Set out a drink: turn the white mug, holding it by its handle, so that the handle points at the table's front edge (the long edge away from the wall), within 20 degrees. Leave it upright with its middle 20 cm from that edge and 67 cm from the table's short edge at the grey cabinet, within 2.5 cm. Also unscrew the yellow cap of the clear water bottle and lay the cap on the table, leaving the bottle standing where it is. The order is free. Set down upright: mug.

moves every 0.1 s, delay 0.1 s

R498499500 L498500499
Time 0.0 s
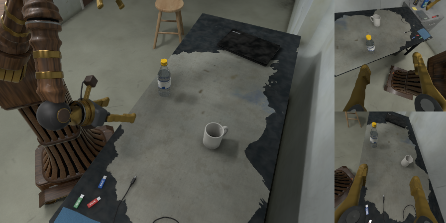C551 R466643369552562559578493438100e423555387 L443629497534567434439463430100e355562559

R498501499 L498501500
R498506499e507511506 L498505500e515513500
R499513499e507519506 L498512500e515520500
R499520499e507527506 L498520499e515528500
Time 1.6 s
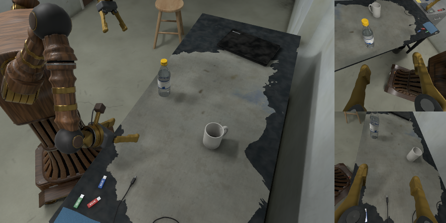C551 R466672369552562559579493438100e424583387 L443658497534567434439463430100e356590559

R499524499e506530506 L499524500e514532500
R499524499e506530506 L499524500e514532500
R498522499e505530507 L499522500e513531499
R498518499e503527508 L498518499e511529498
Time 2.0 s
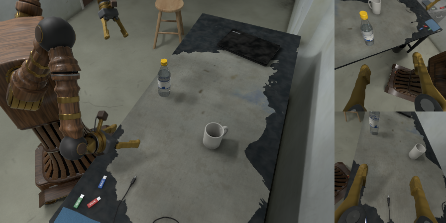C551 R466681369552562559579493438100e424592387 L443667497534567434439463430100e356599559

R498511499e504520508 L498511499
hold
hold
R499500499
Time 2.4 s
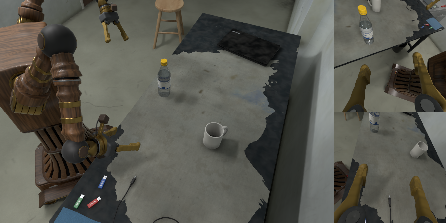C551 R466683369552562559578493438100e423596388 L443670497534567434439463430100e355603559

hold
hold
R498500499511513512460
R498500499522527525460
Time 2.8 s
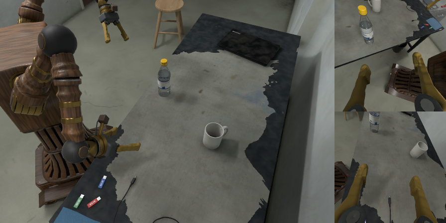C551 R466683369552562559577497436096e423596388 L443670497534567434439463430100e355603559

R498500499531537535460
R499499499534540538465
R499499499534541538500
R499499499534541539500
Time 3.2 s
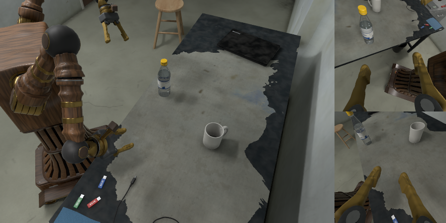C551 R466683369552562559534549419044e425597389 L443670497534567434439463430100e355603559

R498500499535541539500
R498500499535541539500
R499500499535542539500
R499499499534542539500
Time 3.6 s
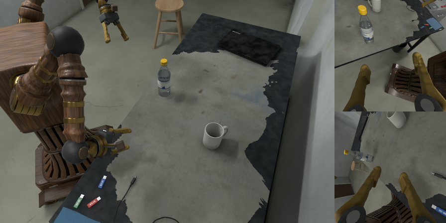C551 R466683369551562559469578445044e427599391 L443670497534567434439463430100e355603559

R499499500534542539500
R498500499534541539500
R498500499535541539500
R498500499535541539500
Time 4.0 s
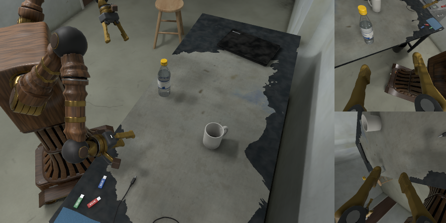C551 R466683369552562559422563502044e429600392 L443670497534567434439463430100e355603559

R499499499535541539500
R499499499534541539500
R499499499534541539500
R499499499534542539500
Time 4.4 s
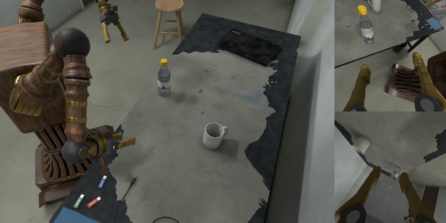C551 R466683369551562559419512557044e430601393 L443670497534567434439463430100e355603559

R498499499534542539500
R498500499535542539500
R498500500535541539500e510511510
R498500499535541539500
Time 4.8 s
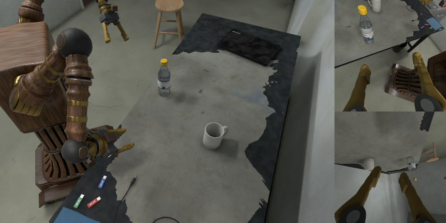C551 R466683369552562559462455581044e431603394 L443670497534567434439463430100e355603559

R499499499534541539500
R499499499534541539500
R499499499535541539500
R501500500533541536500
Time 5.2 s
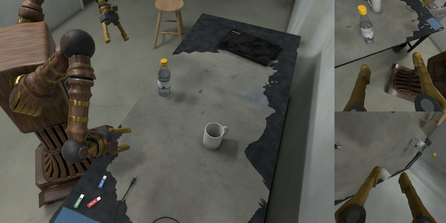C551 R466683369551562559526423559044e433604396 L443670497534567434439463430100e355603559

R515500506525536526500
R532501514516530514500
R545501520508526506500
R549501522505524502500
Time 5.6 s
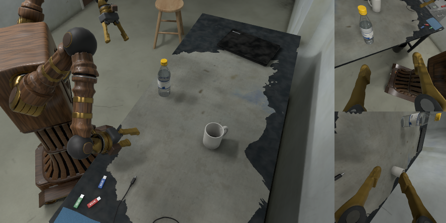C551 R474684373558562553560423523044e433605402 L443670497534567434439463430100e355603559

R550500522503524501500
R551500523503524500500
R551501523503524500500e492507539
R551501523503524500500e488498526
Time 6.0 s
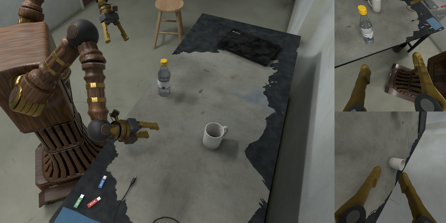C551 R492684380570561538565424503044e430607416 L443670497534567434439463430100e355603559

R550500522503524500500e487492513
R550499522503524500500e489491504
R550499523503524501500e494494498
R550500523503524501500e501497492
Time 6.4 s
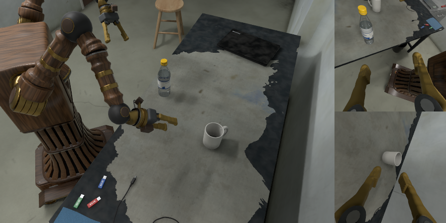C551 R509685388577561520564425483044e425602418 L443670497534567434439463430100e355603559

R549499523502524501500e508502488
R549499522502524501500e515509489
R549499522503524501500e522518493
R549500523503524501500e528527499
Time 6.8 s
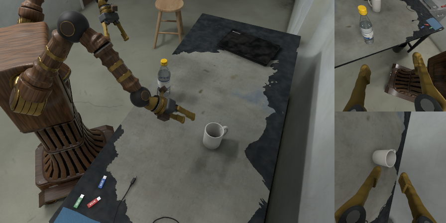C551 R527686395579562500557427464044e426602415 L443670497534567434439463430100e355603559

R548501523503524501500
R548501522503524501500e535546513
R548504522503524501500e539559519
R548509521503522501500e542574520
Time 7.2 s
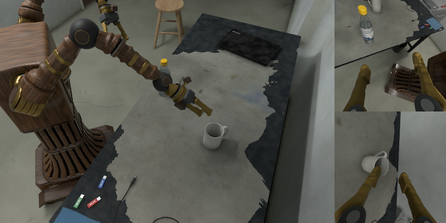C551 R544686402575563480545429446044e434612419 L443670497534567434439463430100e355603559

R544523515503517501500e544585513
R538534508502511501500e542591503
R524530503
hold
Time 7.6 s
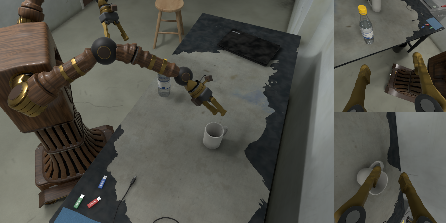C551 R558695405570565470537431437044e445633423 L443670497534567434439463430100e355603559

R501505500
hold
hold
hold
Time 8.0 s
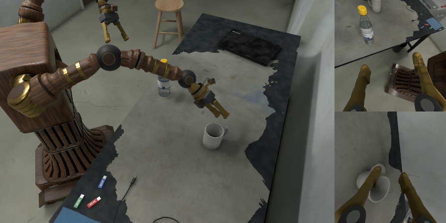C551 R559696406570565470536431437044e445635423 L443670497534567434439463430100e355603559

hold
hold
R496498499
R495498499
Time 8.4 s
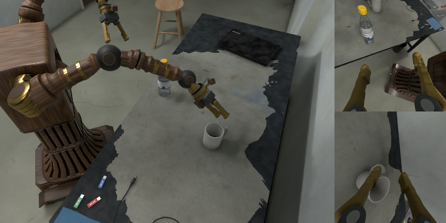C551 R559696406570565469536431438044e445635423 L443670497534567434439463430100e355603559

hold
hold
hold
R501510496500501499494
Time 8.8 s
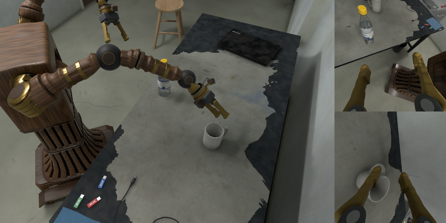C551 R559696406570564470536431438044e445635423 L443670497534567434439463430100e355603559

R505522494
R507531491
R507530490499500500500
R505524489
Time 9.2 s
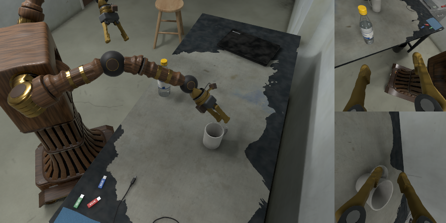C551 R562705403570564468536431437038e449644421 L443670497534567434439463430100e355603559

R503519489
R501513490
R498507493
hold
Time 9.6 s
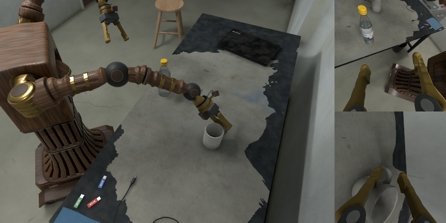C551 R565710401570564468536430438038e451651417 L443670497534567434439463430100e355603559

R494500498
R493499499
hold
R492499499500500499462
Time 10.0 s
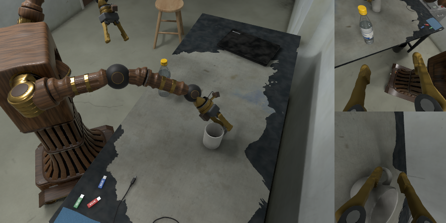C551 R565711400570564468536430438038e451652416 L443670497534567434439463430100e355603559

R493498499
hold
hold
hold
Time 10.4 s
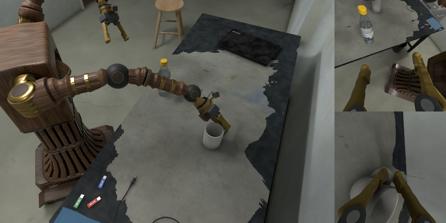C551 R565711400570564468535430438014e451652417 L443670497534567434439463430100e355603559

hold
hold
hold
hold
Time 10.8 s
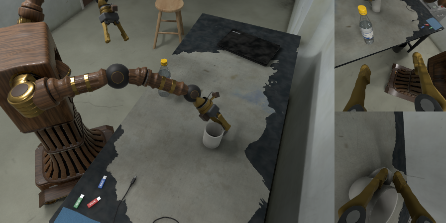C551 R565711400570563468535430438013e451652417 L443670497534567434439463430100e355603559

hold
R492498500
hold
hold
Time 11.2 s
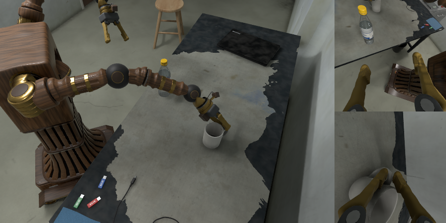C551 R565711400571563468535430438013e451651417 L443670497534567434439463430100e355603559

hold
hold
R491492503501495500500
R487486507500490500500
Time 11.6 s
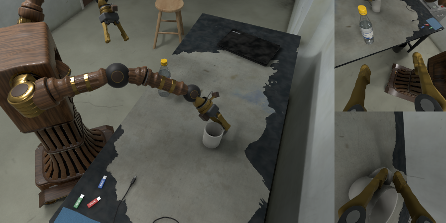C551 R565711401571563469536430438013e451650417 L443670497534567434439463430100e355603559

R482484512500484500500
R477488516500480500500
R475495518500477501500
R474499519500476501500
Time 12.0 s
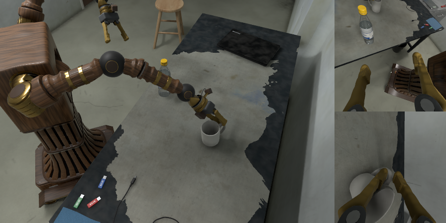C551 R559707405576563484547430447015e447635417 L443670497534567434439463430100e355603559

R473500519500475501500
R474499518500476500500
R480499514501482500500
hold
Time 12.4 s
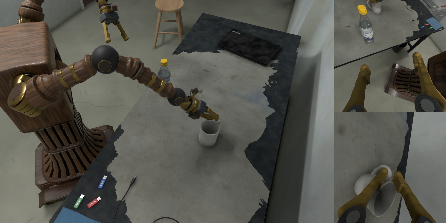C551 R552707411577563504559429462015e446624405 L443670497534567434439463430100e355603559

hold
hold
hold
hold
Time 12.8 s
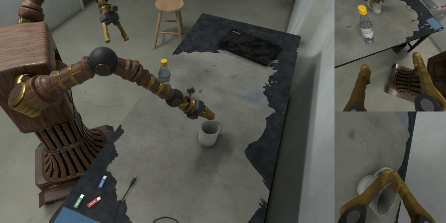C551 R551707412577563507561430463000e446623402 L443670497534567434439463430100e355603559

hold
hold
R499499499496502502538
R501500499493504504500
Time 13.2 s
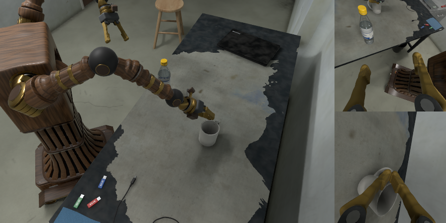C551 R551707411577564506561430463000e446624403 L443670497534567434439463430100e355603559

R502500500490505505500 L498500500
R503499500489506505500
R503499499488506505500
R503500499488507505500
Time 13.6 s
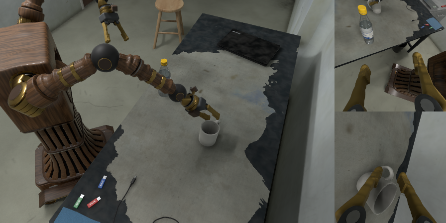C551 R553707411573568494563430468038e445627413 L442670497534567434439463430100e355603559

R503501498488506505500
R504503497489506505500
R506507495
R506511493
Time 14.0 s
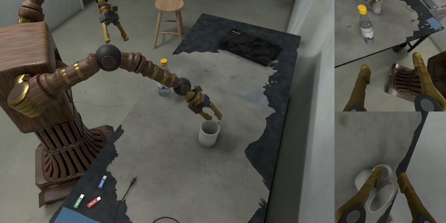C551 R555708411568571480566430472038e446634419 L442670497534567434439463430100e355603559

R505510493498501500500
R502507494
hold
hold
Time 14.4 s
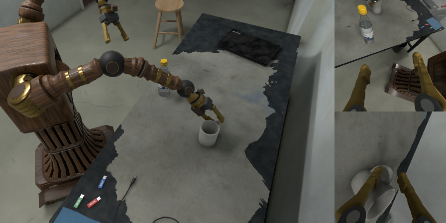C551 R557712409567571478566429473038e448639418 L443670497534567434439463430100e355603559

hold
R497499499
R497499499500500500462
hold
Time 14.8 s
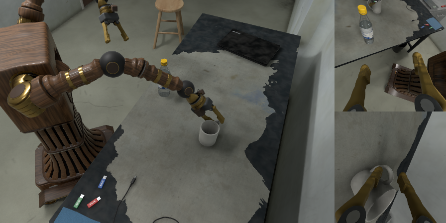C551 R557712409567571478565429473034e448639418 L442670497534567434439463430100e355603559

hold
hold
R496499500
hold
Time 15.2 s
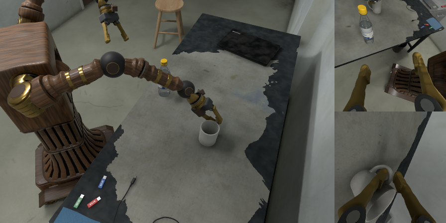C551 R558712408567571478565429473015e448639418 L443670497534567434439463430100e355603559

hold
hold
R493490502501497500500
R489482505501494500500
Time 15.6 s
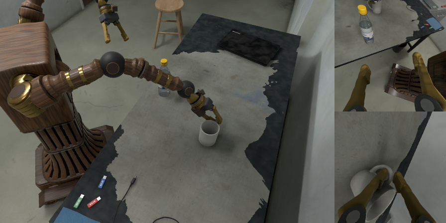C551 R557712409567571479566430473014e448639418 L443670497534567434439463430100e355603559

R482479509500487500500
R476484513499482500500
R471491515499478500500
R469496517500476500500
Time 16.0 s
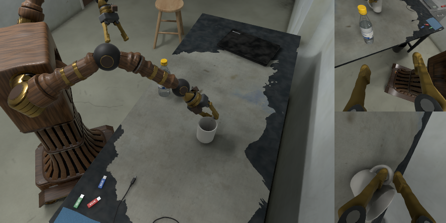C551 R551707412571570491569429485014e444626415 L443670497534567434439463430100e355603559

R467497516500476501500
R466498516500475501500
R466498515500475501500
R466498514500475500500
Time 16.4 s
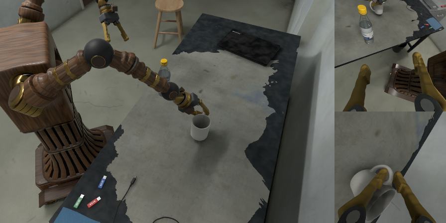C551 R541707417570571511571429505014e442617402 L443670497534567434439463430100e355603559

R466497513500475500500
R466497512500475500500
R466498511500475500500
R466498510500475500500
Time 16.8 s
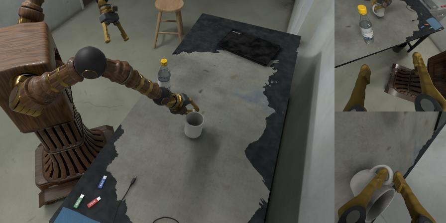C551 R530706421564571530567429524014e440614384 L443670497534567434439463430100e355603559

R465498509500475500500
R465497508500475500500
R465497506500475500500
R466497505500476500500e499549443
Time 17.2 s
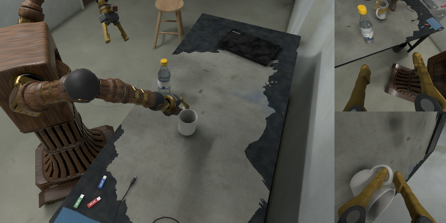C551 R519707424553571547557429542014e437620363 L443670497534567434439463430100e355603559

R466497503500476499500e498553448
R467498501499476499500e498554457
R467498499499476499500e498550467
R467498499499476500500
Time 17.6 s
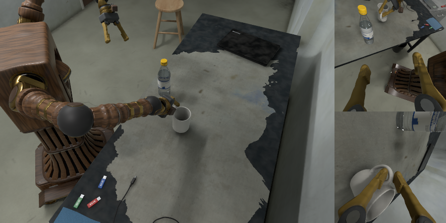C551 R508706426538571560543429556014e434634345 L443670497534567434439463430100e355603559

R468498499500476500500
R468498499500475500500
R469499498500475500500
R469498497500475500500
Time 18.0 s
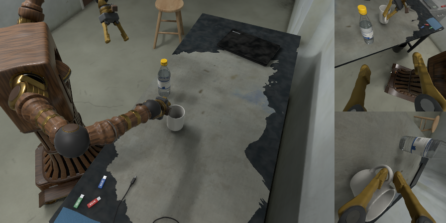C551 R499706426520571568526429566014e431644338 L443670497534567434439463430100e355603559

R470498497500476500500
R472498497500477500500
R480499498500484500500
hold
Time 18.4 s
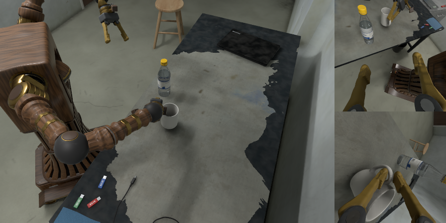C551 R490706425502570571508429570014e430647337 L443670497534567434439463430100e355603559

hold
R497498499499499499500
hold
hold
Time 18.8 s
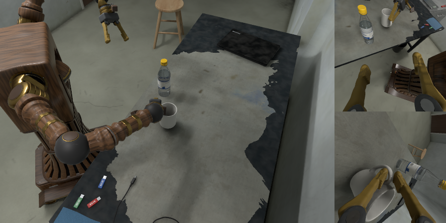C551 R489706425500571571506429570014e431647337 L443670497534567434439463430100e355603559

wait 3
R498498498
hold
hold
R499504498500501499500
